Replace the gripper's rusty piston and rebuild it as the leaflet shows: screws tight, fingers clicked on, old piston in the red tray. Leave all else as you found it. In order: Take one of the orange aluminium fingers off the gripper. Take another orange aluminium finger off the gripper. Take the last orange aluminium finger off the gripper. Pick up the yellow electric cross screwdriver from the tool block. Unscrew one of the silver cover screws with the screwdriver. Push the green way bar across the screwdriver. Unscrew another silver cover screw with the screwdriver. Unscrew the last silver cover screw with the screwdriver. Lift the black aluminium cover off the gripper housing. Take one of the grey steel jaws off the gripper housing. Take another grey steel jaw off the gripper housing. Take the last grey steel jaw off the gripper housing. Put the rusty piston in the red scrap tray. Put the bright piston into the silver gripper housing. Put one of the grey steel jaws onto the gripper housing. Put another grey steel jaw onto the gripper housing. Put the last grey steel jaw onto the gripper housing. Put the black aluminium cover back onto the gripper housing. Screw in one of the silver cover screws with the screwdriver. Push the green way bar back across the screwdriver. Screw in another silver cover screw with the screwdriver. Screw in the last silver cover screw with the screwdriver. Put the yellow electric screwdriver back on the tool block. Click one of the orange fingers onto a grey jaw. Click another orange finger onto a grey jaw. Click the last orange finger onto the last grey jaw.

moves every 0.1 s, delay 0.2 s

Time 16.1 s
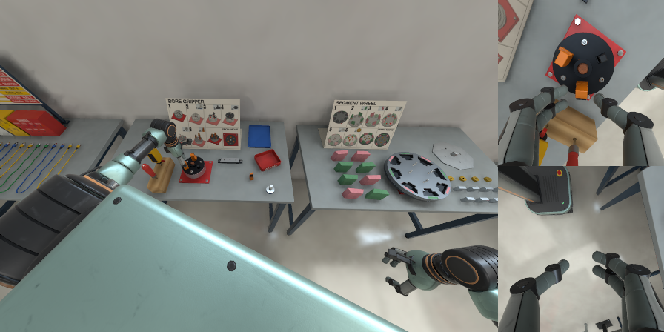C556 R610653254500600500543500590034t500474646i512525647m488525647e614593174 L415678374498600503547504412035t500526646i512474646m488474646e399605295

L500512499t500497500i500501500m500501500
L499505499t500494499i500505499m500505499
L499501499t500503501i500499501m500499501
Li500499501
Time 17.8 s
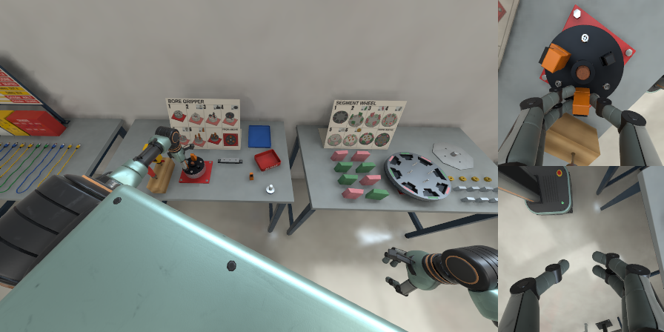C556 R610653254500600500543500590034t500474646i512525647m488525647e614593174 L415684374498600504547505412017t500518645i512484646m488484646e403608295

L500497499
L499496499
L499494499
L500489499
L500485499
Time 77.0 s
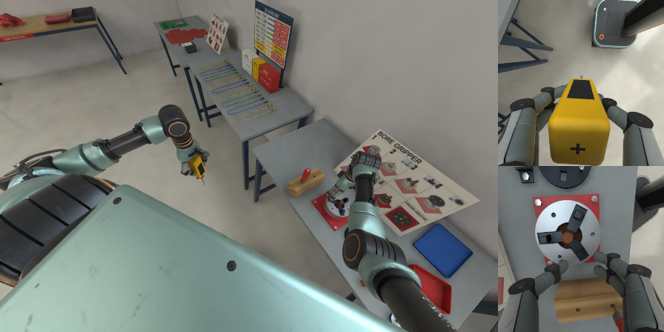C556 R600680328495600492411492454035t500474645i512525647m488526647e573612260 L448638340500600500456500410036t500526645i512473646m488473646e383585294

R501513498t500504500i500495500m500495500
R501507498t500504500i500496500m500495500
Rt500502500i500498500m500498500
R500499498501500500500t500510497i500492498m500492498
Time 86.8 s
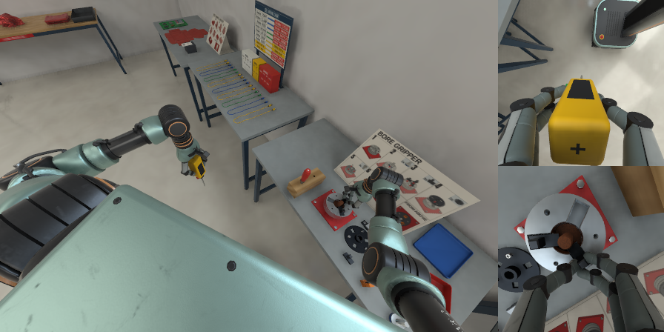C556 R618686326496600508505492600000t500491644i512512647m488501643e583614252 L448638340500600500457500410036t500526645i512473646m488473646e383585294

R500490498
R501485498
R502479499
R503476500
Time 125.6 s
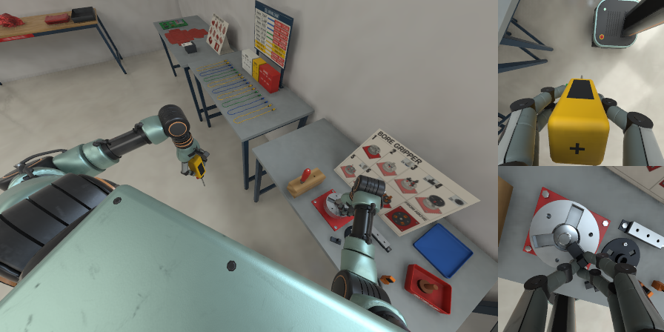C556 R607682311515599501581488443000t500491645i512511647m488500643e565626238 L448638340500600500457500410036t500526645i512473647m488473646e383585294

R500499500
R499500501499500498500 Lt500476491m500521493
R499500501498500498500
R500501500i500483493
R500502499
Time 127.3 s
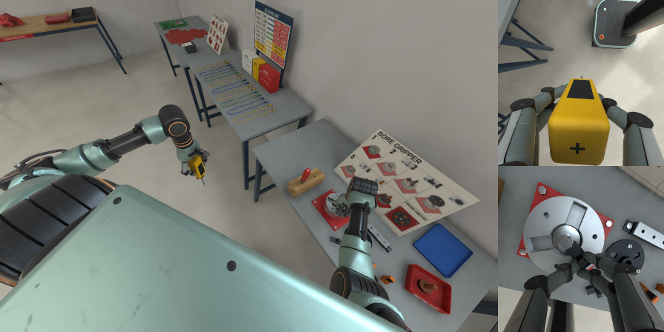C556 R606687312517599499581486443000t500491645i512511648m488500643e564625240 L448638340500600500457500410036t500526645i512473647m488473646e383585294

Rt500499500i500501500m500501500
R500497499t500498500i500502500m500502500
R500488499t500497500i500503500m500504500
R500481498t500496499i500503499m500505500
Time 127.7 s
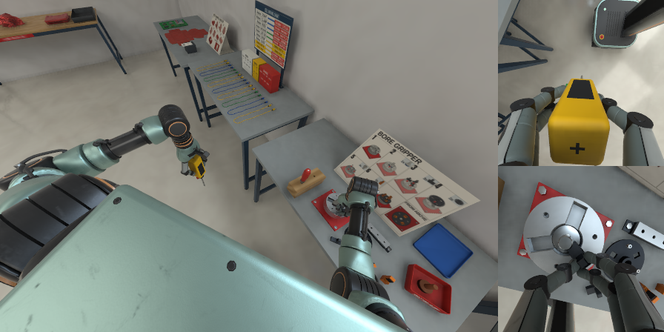C556 R606686312517599499581486443000t500489645i512513648m488501643e564625240 L448638340500600500457500410036t500526645i512473647m488473646e383585294

R500483496500497500500t500489500i500510499m500516502
R500488493499493501500i500508499m500516502
R499491485499485502500m500514503
R498494478499476502500i500502500
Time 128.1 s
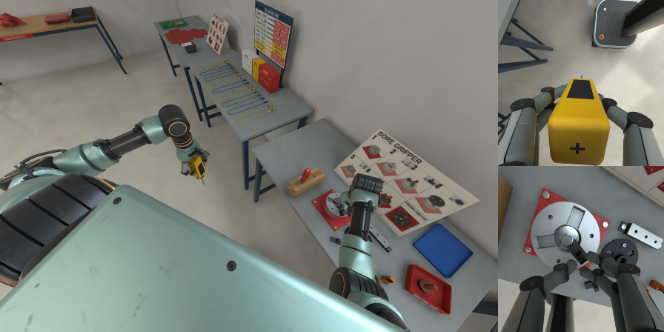C556 R606680311517599500583486446016t500482645i512519647m488510644e564626239 L448638340500600500457500410036t500526645i512473647m488473646e383585294

R497503470498468503500m500504501
R496511465497461503500
R495517463498458503500
R495521464499458503500i500499500m500501500
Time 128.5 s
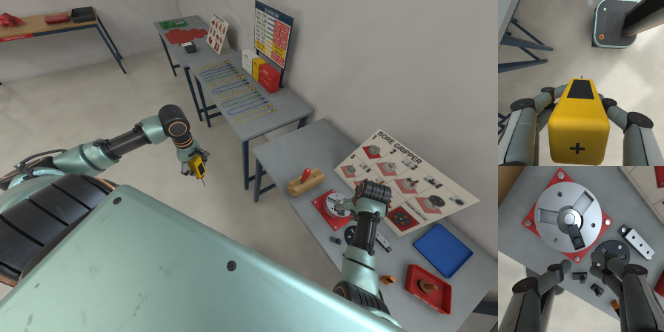C556 R605680301512599503598488483027t500477645i512523647m488521647e564629226 L449638340500600500457500410036t500526645i512473647m488473646e383585294

R496522465500460502500
R496520470500465502500
R497516477500474502500
R499510486500484501500
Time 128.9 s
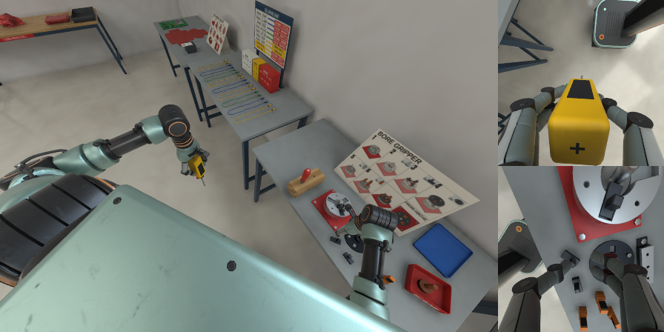C556 R602689287506600507590491542028t500477645i512522647m488522647e565631209 L448638340500600500456500410036t500526645i512473647m488473646e383585294

R500505493500492500500
hold
hold
hold
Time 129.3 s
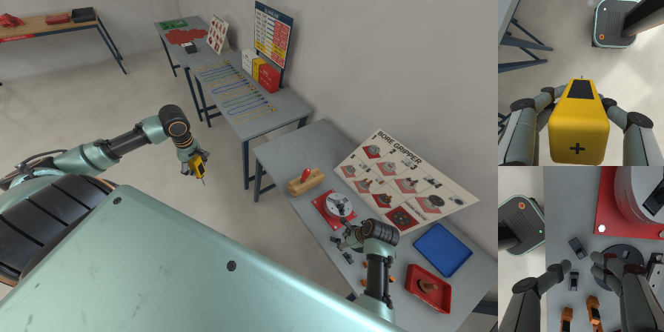C556 R601693282503600508579493561028t500477645i512522647m488522647e566631205 L448638340500600500456500410036t500526645i512473647m488473646e384585294

R500507499500503500500t500504500i500496500m500496500
R500515500501505500500t500502499i500497499m500498499
R500517500501504500500t500507498i500494498m500495498
R500514499t500501500i500499500m500499500
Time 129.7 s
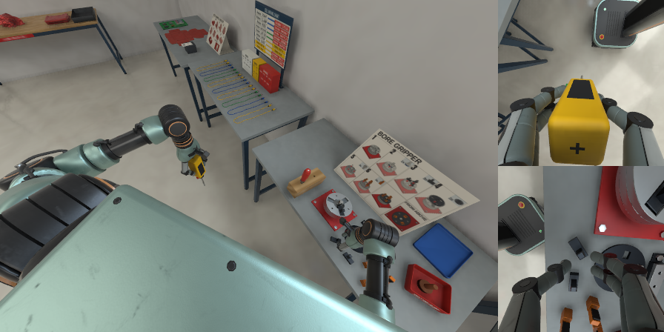C556 R601695282503600508581493558024t500479645i512520647m488520647e565631206 L448638340500600500457500410036t500526645i512473647m488473646e384585294

R500508499t500505499i500496499m500496499
Rt500499501i500500501m500500501
Rt500502500i500498500m500499500
Rt500498501i500501501m500501501
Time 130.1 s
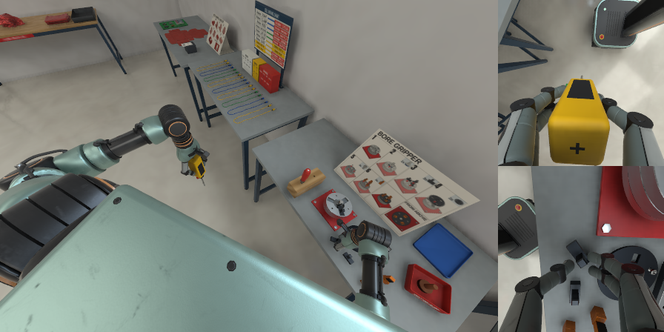C556 R601700282504600508582492556017t500483644i512516646m488517645e565631207 L448638340500600500457500410036t500526645i512473647m488473646e384585294

Rt500502500i500498500m500498500
Rt500503501i500496501m500497501
Ri500495500m500496500
Rt500504501i500495500m500496501
Rt500505500i500494500m500495500
Rt500505500i500494500m500495500
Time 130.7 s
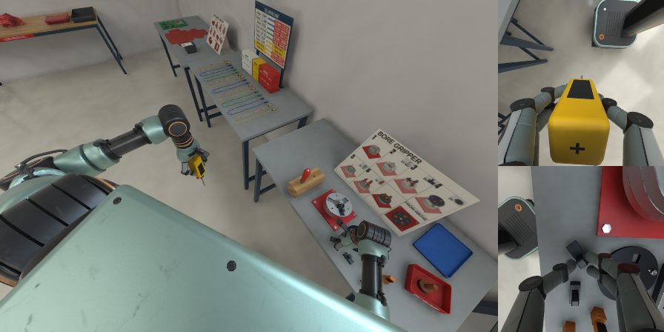C556 R601700282504600508582492556011t500485645i512513647m488514646e565631207 L448638340500600500457500410036t500526645i512473647m488473646e384585294

Rt500501500i500500499m500494500
Rt500500499i500500499m500495500
Rm500495500
Rt500507497i500493498m500497498
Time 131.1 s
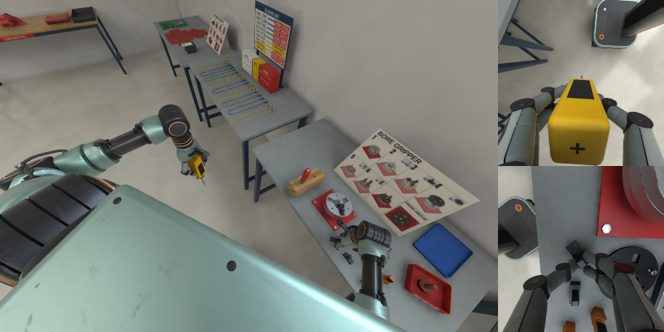C556 R601700282504600508582492556006t500487646i512512647m488509647e565631207 L448638340500600500457500410036t500526645i512473647m488473646e384585294

Rt500512496i500489497m500495497
Rt500516494i500486495m500493496
Rt500514494i500486494m500494497
Rt500512495i500484493
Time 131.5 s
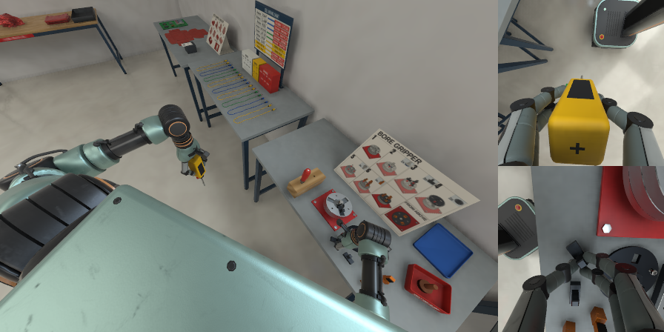C556 R601700282504600508582492556000t500490645i512512648m488503645e565631206 L448638340500600500457500410036t500526645i512473647m488473646e384585294

R501499499i500483493
R501497499
R500495499
R500491499
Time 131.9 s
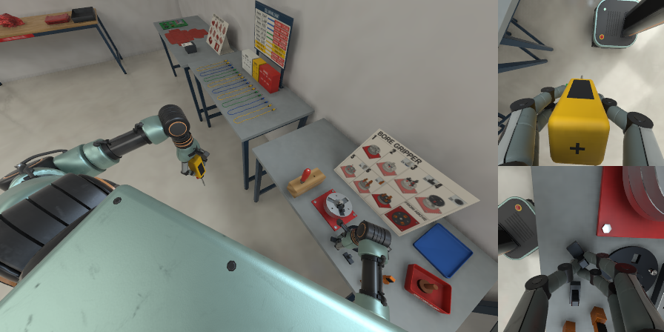C556 R601700282504600508582492556000t500491645i512512648m488501644e565631207 L448638340500600500457500410036t500526645i512473647m488473646e384585294

R500487499
R502485502500498500500
R503484506500496501500
R507477514500491501500
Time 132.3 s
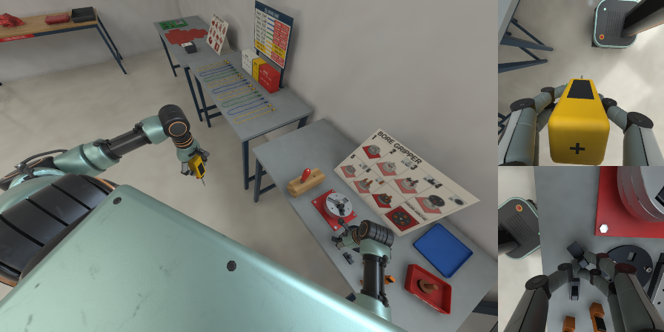C556 R601696283504600508582492557000t500491645i512512648m488501644e565631206 L448638340500600500457500410036t500526645i512473647m488473646e383585294

R511470522501486501500
R513466529501483501500
R514467532501481501500
R515470537501478501500
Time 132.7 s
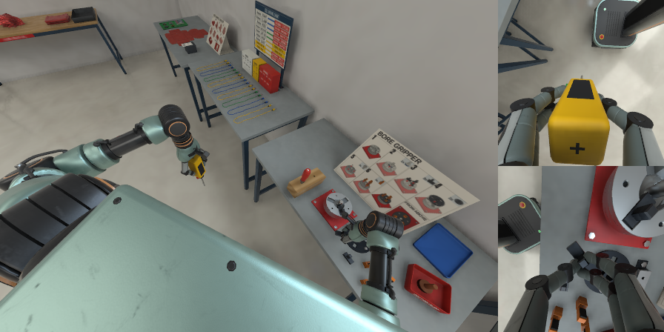C556 R605686291501600509572493569000t500491645i512512648m488501644e571630215 L448638340500600500456500410036t500526645i512473647m488473646e384585294

R516477538501477501500
R517484541502475501500
R518491544503474500500
R517498539503476500500
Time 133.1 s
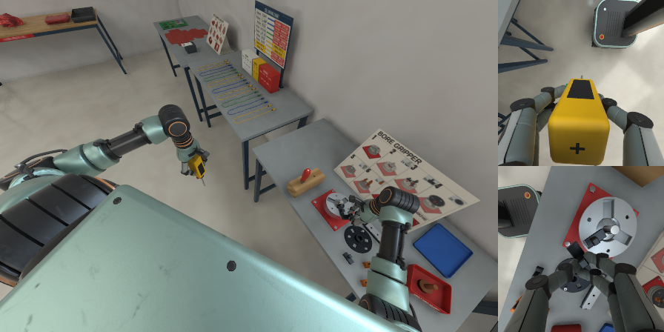C556 R611674307496599510545493589000t500491645i512512648m488501644e579624233 L448638340500600500457500410036t500526645i512473647m488473646e383585294

R515502533503479500500
R510505522502486500500
R505507511502492500500
R501513503
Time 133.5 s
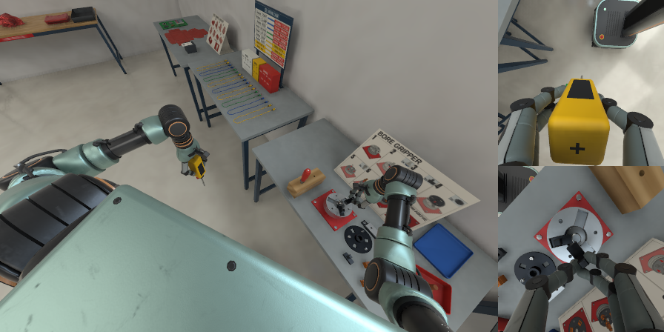C556 R618674324492599511513490599000t500491645i512512648m488501644e584616248 L448638340500600500457500410036t500526645i512473647m488473646e383585294

R498519498
R498513497
R500504498t500510495i500482492
hold
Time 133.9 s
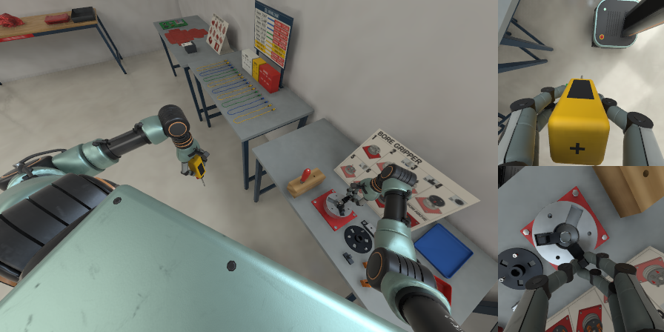C556 R618681326491599512509489599000t500491645i512512648m488501644e584615249 L448638340500600500457500410036t500526645i512473647m488473646e383584294

hold
hold
R499499498500499499500
R497499497500498498500
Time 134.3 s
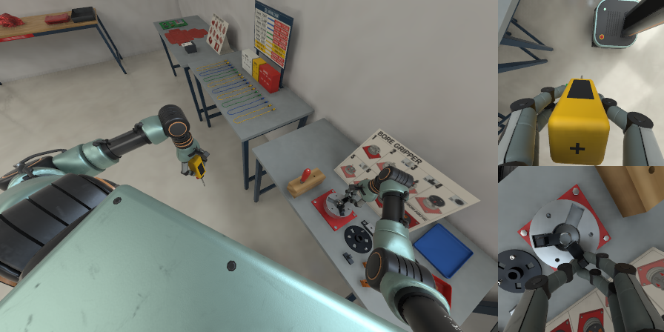C556 R618682326491599512509488599000t500491645i512512648m488501643e584615249 L448638340500600500457500410036t500526645i512473647m488473646e383585294

R497500497
R499501498
R501503499
R501504499
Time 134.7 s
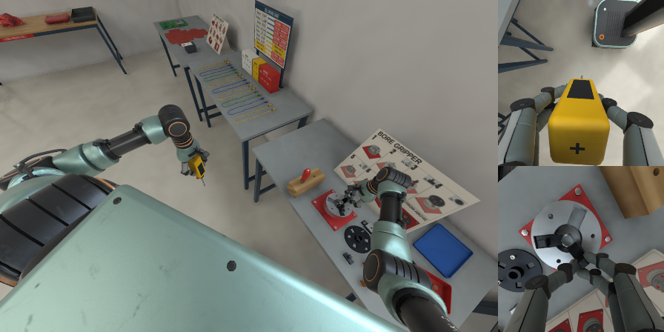C556 R617682325493599512507488599000t500491645i512512648m488501643e583616249 L448638340500600500457500410036t500526645i512473647m488473646e383585294

R500504499
R500504499
R500504498
R500504498
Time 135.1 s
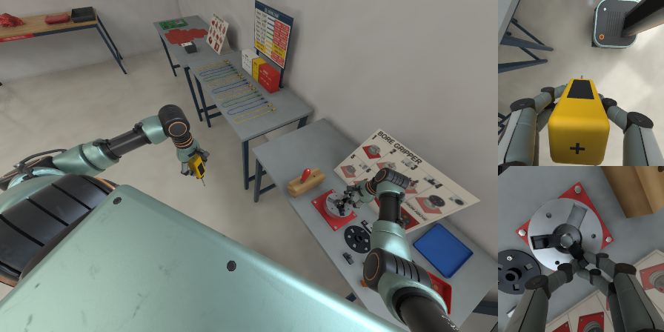C556 R617685325493599512507488599000t500491645i512512648m488501643e583616249 L448638340500600500457500410036t500526645i512473647m488473646e383585294

R500504498
R500502499
hold
hold
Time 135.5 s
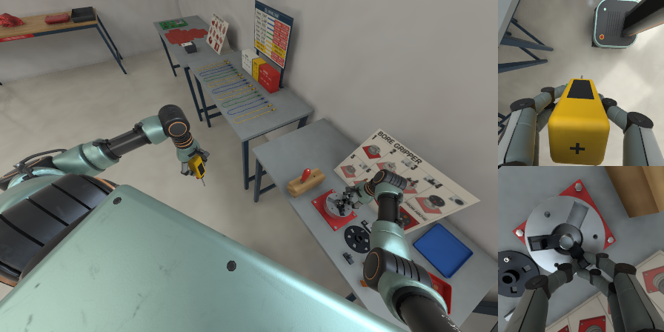C556 R617687326493599512507488599000t500491645i512511648m488501643e583615249 L448638340500600500457500410036t500526645i512473647m488473646e383585294

Rt500508497i500487494m500498499
R500499498t500503499i500495498m500499500
R500498498t500499500i500501500m500501500
R500497498t500498500i500502500m500502500
R500489499t500497500i500503500m500504500
R500481498t500496499i500504499m500505500
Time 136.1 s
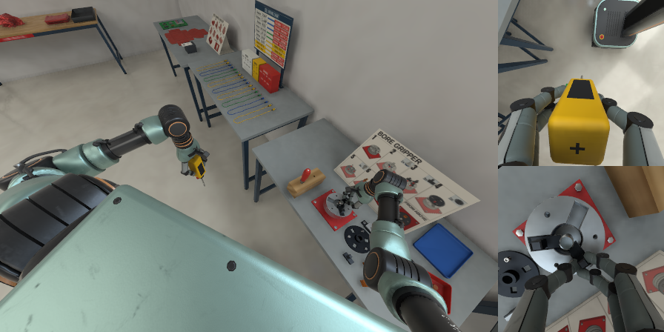C556 R617686325493599512507488599001t500489646i512513648m488501644e583616249 L448638340500600500457500410036t500526645i512473647m488473646e383585294

R500481495500497499500t500487499i500510499m500516502
R499487489500492499500t500490500i500508499m500516502
R498490478500483499500m500514502
R496492465499473498500i500501500
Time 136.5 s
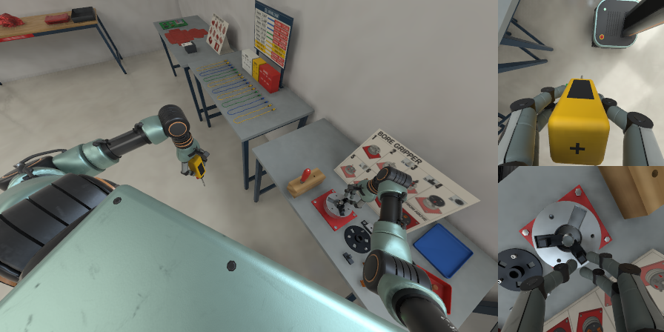C556 R617680324493599512503488599017t500481645i512519647m488511645e583617246 L448638340500600500457500410036t500526645i512473647m488473646e383585294

R494498455499465497500m500504501
R492504449499459497500
R492510447498458498500
R493515449498459498500
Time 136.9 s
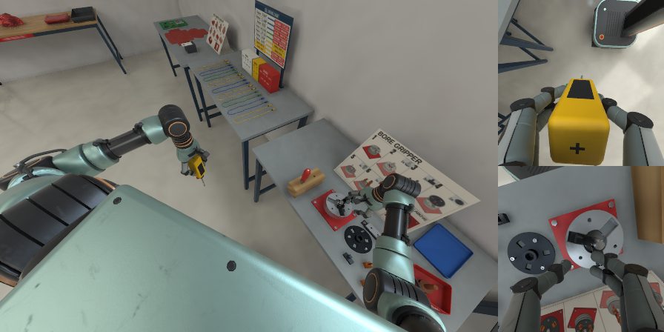C556 R615678309493599508460490591027t500477645i512522647m488521646e581624231 L448638340500600500457500410036t500526645i512473647m488473646e383585294

R492519450499459499500
R493520451499460500500
R493519453499462501500
R494518457499465501500
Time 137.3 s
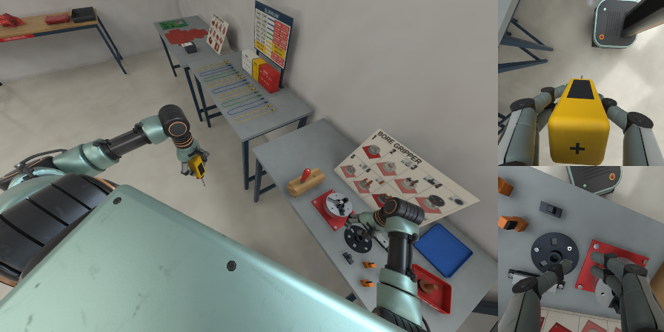C556 R611685287493600501414493551028t500477645i512522647m488522646e580628213 L448638340500600500456500410036t500526645i512473647m488473646e383585294

R495514468499474501500
R497508480499484500500
R499504489499491500500
hold
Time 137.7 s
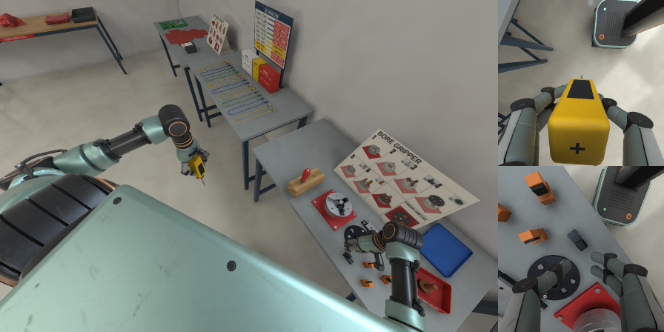C556 R609692272492600496401492509028t500477645i512522647m488522646e579627202 L448638340500600500456500410036t500526645i512473647m488473646e383585295

hold
hold
hold
hold
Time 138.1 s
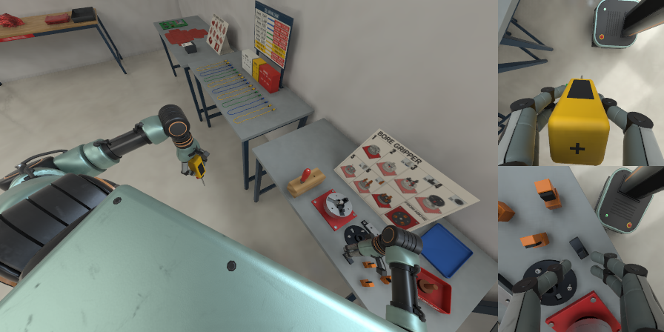C556 R609693270492600495400493504028t500477645i512522647m488522646e579627201 L448638340500600500457500410036t500526645i512473647m488473646e383585294

R499500499
hold
hold
R500499499
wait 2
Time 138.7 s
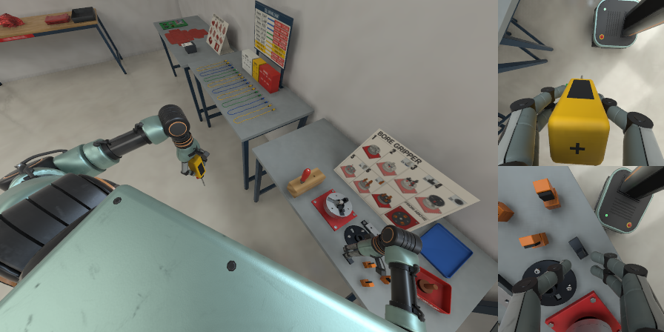C556 R608693270492600495400493504028t500477645i512522647m488522646e579627201 L448638340500600500457500410036t500526645i512473647m488473646e383585294

R500508498501502500500t500501500i500499500
R499516498501503500500t500505499i500496499m500497499
R499517498t500503500i500496500m500497500
R500513498t500503499i500497499
R500508498t500507498i500494498m500494499
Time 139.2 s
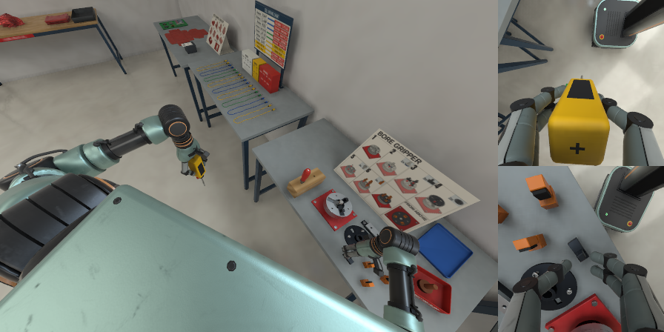C556 R608697270492600496401492507024t500480645i512520646m488520646e577628202 L448638340500600500457500410036t500526645i512473647m488473646e383585294

Rt500501500i500499500m500500501
Rt500504499i500496499m500497499
R500499499t500497501i500503501m500501500
Rt500501501i500498501m500497500
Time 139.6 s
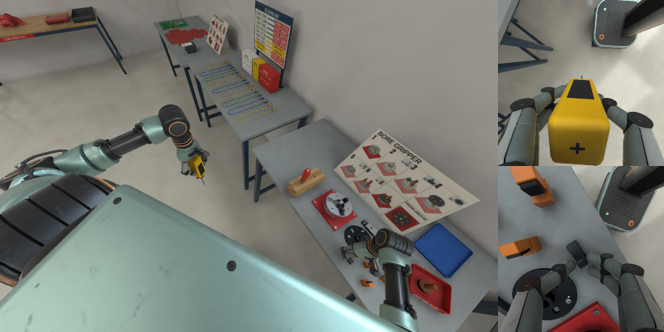C556 R608700269492600496400493507016t500483644i512516646m488517646e577628202 L448638340500600500457500410036t500526645i512473647m488473646e383585294

Rt500502501i500498501m500497501
Rt500503501i500496501
Rt500504500i500495500m500496500
Rt500504500i500495500m500495500
Rt500505500i500494500m500495500
Rt500499500i500499500m500495500
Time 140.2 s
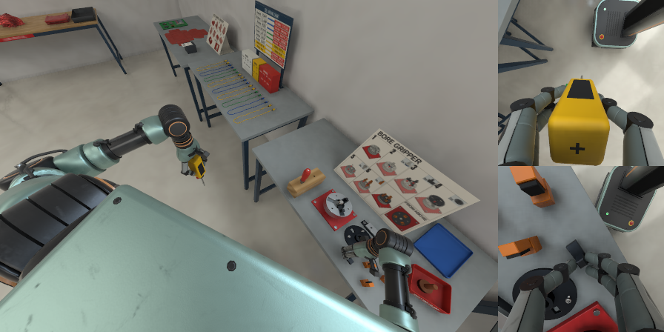C556 R608700269492600496400493507009t500487645i512513647m488513647e577628202 L448638340500600500457500410036t500526645i512473647m488473646e383585294

Rt500499500m500495500
Rm500495500
Rt500507498i500493498m500497499
Rt500512496i500489496m500495497
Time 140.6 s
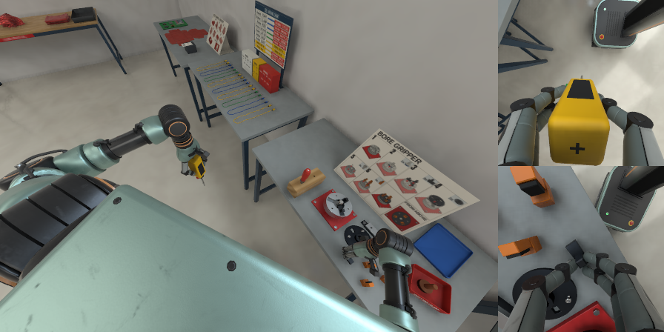C556 R608700270492600496401493507006t500487646i512512647m488507647e577628202 L448638340500600500457500410036t500526645i512473647m488473646e384585294

Rt500515493i500486494m500493495
Rt500513494
Ri500485494m500496498
R500498499
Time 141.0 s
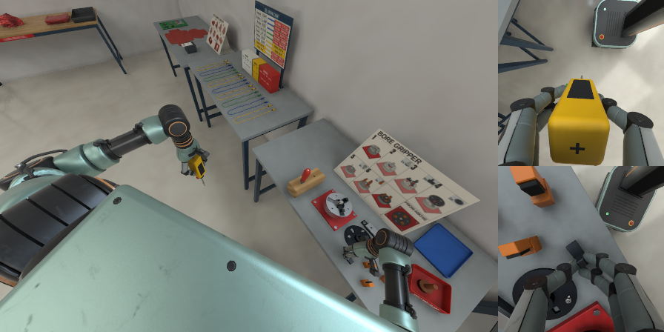C556 R608700269492600496401493507000t500491645i512511647m488501643e577628202 L448638340500600500457500410036t500526645i512473647m488473646e383585294

R500497499
R500495499t500511495
R500491499
R500487499
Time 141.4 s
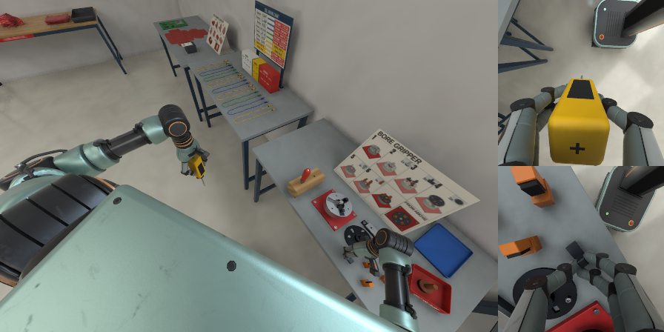C556 R608700270492600496401493507000t500491644i512512647m488500643e577628202 L448638340500600500457500410036t500526645i512473647m488473646e383585294

R500486502500499500500
R499486508499498500500
R497482519499496500500
R496477529499493501500
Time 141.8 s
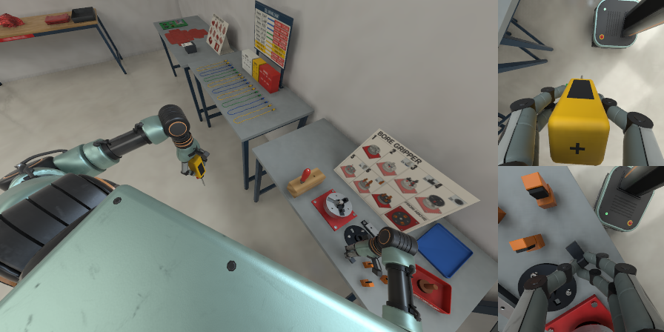C556 R608695271492600496400493506000t500491644i512512647m488500643e577628203 L448638340500600500457500410036t500526645i512473647m488473646e383585294

R495474537499490501500
R494474541499490500500
R493474543499490500500
R493474544499489500500i500484493
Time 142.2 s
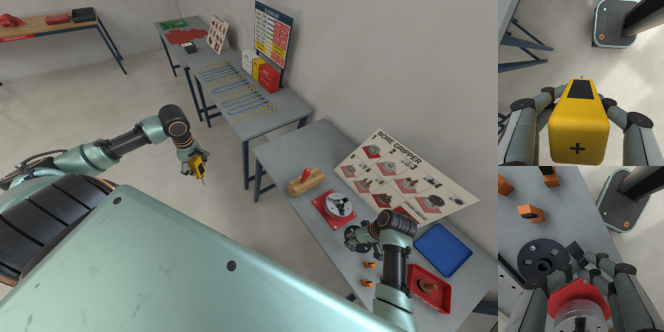C556 R606685284492599494401492494000t500491644i512512648m488500643e575629219 L448638340500600500457500410036t500526645i512473647m488473646e383585294

R493478543499489500500
R493482545499488501500
R493487548499488501500
R493493547499488501500
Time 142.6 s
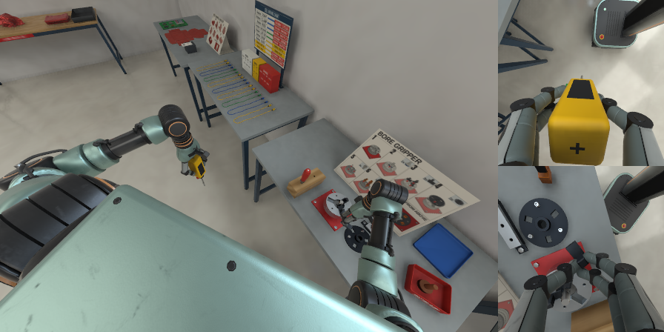C556 R603676304493599490403491478000t500491644i512512647m488500643e572623241 L448638340500600500457500410036t500526645i512473647m488473646e383585294

R493499543499489501500
R495503535499491500500
R497505523500494500500
R499507511501497500500
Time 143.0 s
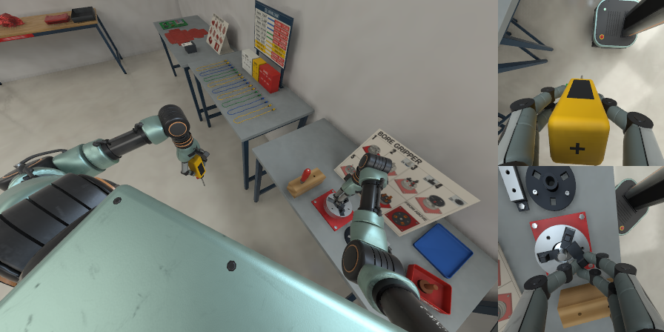C556 R600674324493599486408488462000t500491644i512512647m488500643e573612260 L448638340500600500457500410036t500526645i512473647m488473646e383585294

R501513502
R502518498
R502513497
hold
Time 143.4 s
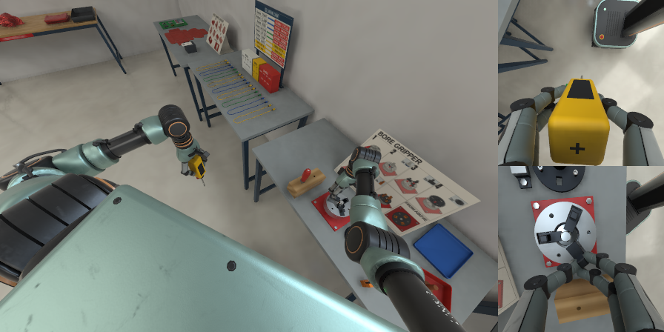C556 R599679329494599486410488458000t500491644i512512647m488500643e574608264 L449638340500600500457500410036t500526645i512473647m488473646e383585294

hold
hold
Rt500510496i500483492
R502499497501499502500
